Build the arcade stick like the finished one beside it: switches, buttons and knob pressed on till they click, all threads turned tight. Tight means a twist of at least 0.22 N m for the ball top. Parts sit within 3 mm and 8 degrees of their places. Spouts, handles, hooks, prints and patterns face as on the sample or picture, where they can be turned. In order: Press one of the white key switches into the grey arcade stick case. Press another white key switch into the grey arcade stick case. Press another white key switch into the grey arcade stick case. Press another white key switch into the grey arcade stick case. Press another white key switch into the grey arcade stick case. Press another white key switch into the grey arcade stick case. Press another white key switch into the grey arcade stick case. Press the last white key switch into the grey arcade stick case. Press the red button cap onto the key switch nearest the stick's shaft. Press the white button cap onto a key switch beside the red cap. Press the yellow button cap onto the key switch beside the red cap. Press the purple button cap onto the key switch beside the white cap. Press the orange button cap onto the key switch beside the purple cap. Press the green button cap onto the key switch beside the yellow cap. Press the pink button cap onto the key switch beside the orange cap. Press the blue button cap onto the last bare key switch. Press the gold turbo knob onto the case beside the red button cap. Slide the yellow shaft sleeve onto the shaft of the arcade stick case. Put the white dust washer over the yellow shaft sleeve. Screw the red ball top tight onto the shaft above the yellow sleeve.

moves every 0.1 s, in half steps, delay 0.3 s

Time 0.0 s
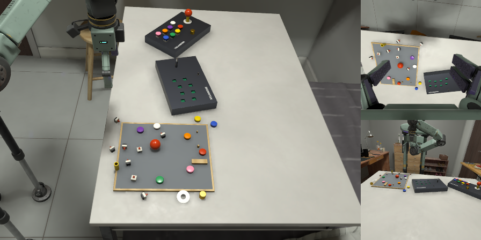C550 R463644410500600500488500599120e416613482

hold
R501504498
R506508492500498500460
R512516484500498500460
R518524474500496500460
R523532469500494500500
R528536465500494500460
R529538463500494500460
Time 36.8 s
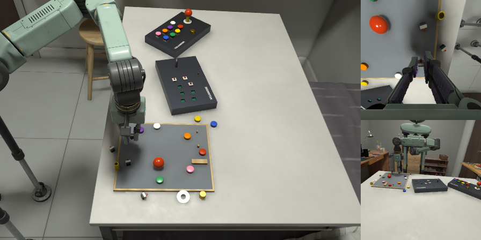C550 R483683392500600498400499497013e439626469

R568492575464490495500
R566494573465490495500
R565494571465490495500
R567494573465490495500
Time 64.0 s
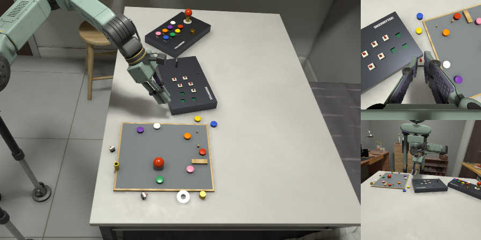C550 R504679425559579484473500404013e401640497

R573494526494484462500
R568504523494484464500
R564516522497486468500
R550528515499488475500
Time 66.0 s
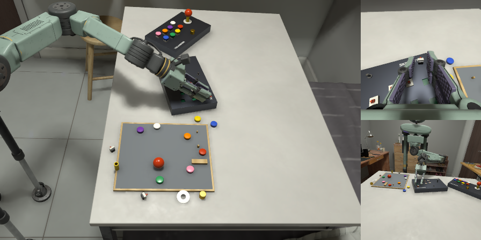C550 R532684435581558495494500400027e411657494

R502498499502500537500
R501498498502500537500
R504496499502500539500
R504498501502500539500
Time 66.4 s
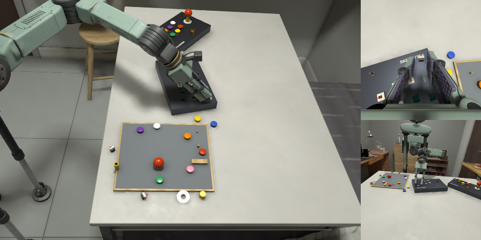C550 R532684435563578496494500400027e420644489

R504500501502500539500
R502502499502500539500
R502500499502500539500
R502500499502500537500
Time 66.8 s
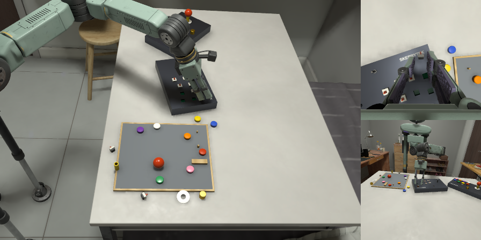C550 R533683435539592497494500400027e431638481

R502500499503498534500
R504502499503500532500
R504502501502500524500
R504502501502500516500
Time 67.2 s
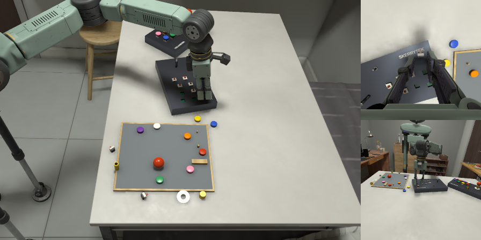C550 R533683435513599499494499400027e442635470

R500500500502500508500
hold
R500500500
hold
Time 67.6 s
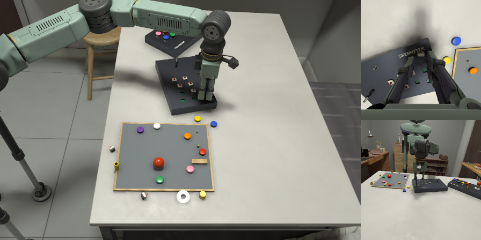C550 R534683435500600500494500400027e448634462

hold
R502494501
R506486500501498502500
R518480499500496506500
R529482498501494510500
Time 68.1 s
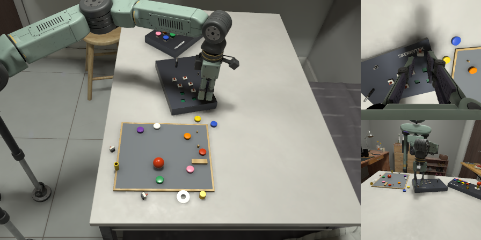C550 R534683435500600500494500400027e448634461

R529488500501494512500
R523494500501494510500
R513498501
hold
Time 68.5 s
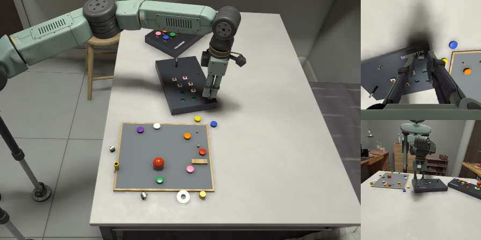C550 R539680435494600500498500400027e455633450

hold
hold
R500504500
R500510500
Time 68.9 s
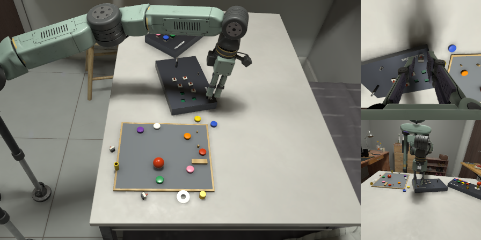C550 R540679435491600500499500400027e457633445

R500516500
R500520500
R498518501
R498514501500500500481
